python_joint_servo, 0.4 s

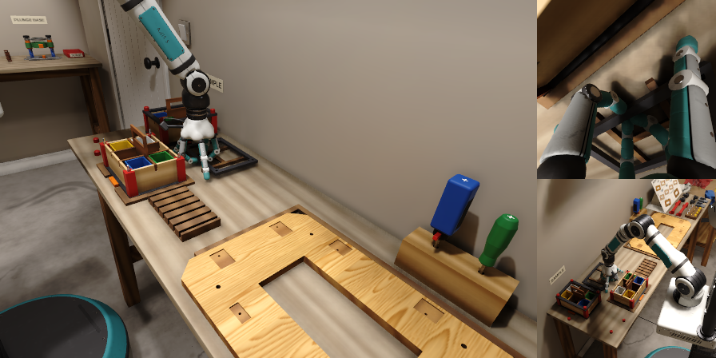R joints 23 55 92 0 33 -14, 581 -225 10, 0 0 -100, 99 -17 0, 11, tips 0 -13 131, 100 -32 140, 7 12 131, -7 12 131, -103 -34 137. Torso joints 798. Base. Camera 19 -942 484, 68 53 -51, 64 -77 7
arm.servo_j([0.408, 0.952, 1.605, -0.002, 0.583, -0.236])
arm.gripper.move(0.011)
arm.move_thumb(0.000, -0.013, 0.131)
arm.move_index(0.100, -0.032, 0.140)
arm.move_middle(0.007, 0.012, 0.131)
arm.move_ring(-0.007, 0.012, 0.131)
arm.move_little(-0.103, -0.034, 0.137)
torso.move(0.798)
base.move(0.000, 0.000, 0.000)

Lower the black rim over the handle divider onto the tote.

arm.servo_j([0.411, 0.925, 1.620, 0.008, 0.588, -0.248])
arm.gripper.move(0.000)
arm.move_thumb(0.000, 0.004, 0.116)
arm.move_index(0.094, -0.030, 0.143)
arm.move_middle(-0.001, -0.002, 0.118)
arm.move_ring(0.001, -0.003, 0.118)
arm.move_little(-0.100, -0.032, 0.140)
